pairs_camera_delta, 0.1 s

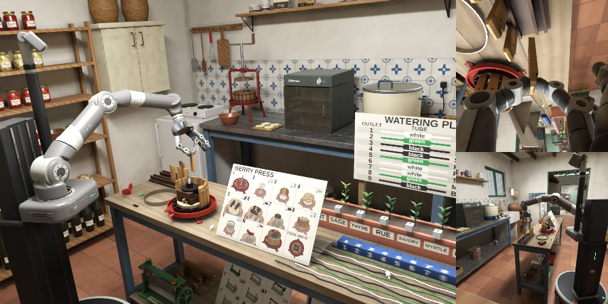R -197 -2 2038, 35 93 -9, 84 -27 46, 2, tips 0 -13 175, 30 95 176, 0 12 177, -30 95 176. Base. Camera 799, -8 -95 -30

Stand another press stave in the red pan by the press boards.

position x=+21 y=-3 z=-59 rotation rx=+1.2 ry=+16.8 rz=+5.8 grip=-2 thumb thumb_x=+0 thumb_y=+23 thumb_z=-12 index index_x=+0 index_y=+0 index_z=+0 middle middle_x=+0 middle_y=-36 middle_z=-21 ring ring_x=+0 ring_y=+0 ring_z=+0 | base forward=+0 left=+0 turn_left=+0.0
